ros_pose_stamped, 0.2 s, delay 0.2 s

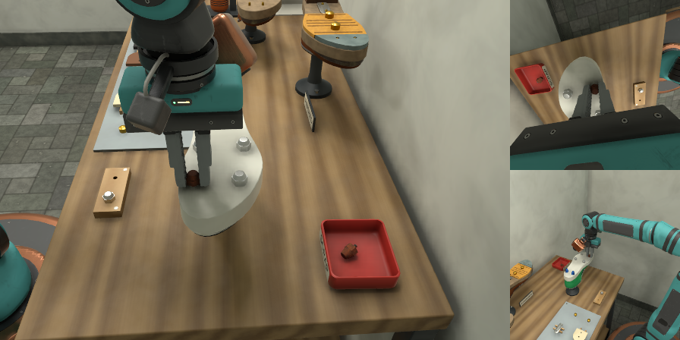R 521 -167 946, 0 -1 -100, -100 0 0, 15. Camera 561 -528 1263, 6 75 -66, 100 -7 1
pose: {position: {x: 0.5215, y: -0.1674, z: 0.9462}, orientation: {x: 0.708, y: -0.706, z: 0.004, w: 0.001}}
gripper: {position: 0.0147}

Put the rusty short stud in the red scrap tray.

pose: {position: {x: 0.5212, y: -0.1670, z: 0.9492}, orientation: {x: 0.930, y: -0.368, z: 0.002, w: 0.000}}
gripper: {position: 0.0000}
